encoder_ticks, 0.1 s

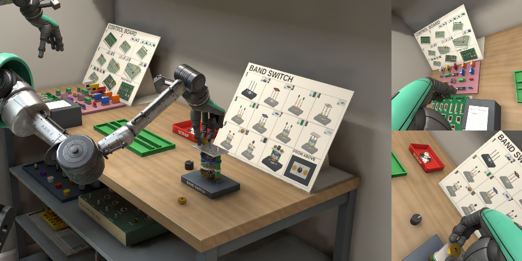R joints -30 54 80 94 77 -89 -22, 282 -672 975, -1 1 -100, 98 -18 -1, 22, tips 15 29 124, 24 65 125, 6 67 125, -10 40 61, -21 40 55. L joints 121 13 -81 90 -105 95 -105, 506 -67 1127, 0 0 -100, -100 0 0, 96, tips 15 12 123, 21 -106 124, 4 -106 125, -13 -107 122, -28 -104 102. Torso joints 210. Base. Camera -1092 -1107 1525, 89 30 -34, 32 -95 1
1702,2667,2954,3119,2920,1037,1796,22,15,29,124,24,65,125,6,67,125,-10,40,61,-21,40,55,3425,2194,1128,3070,851,3134,855,96,15,12,123,21,-106,124,4,-106,125,-13,-107,122,-28,-104,102,210,0,0,2048

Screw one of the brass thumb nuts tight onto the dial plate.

1721,2759,2926,2934,3084,938,1441,15,15,33,124,24,61,125,6,63,125,-10,40,66,-21,39,60,3425,2194,1128,3070,851,3134,854,96,15,12,123,21,-106,124,4,-106,125,-13,-107,122,-28,-104,102,210,0,0,2048
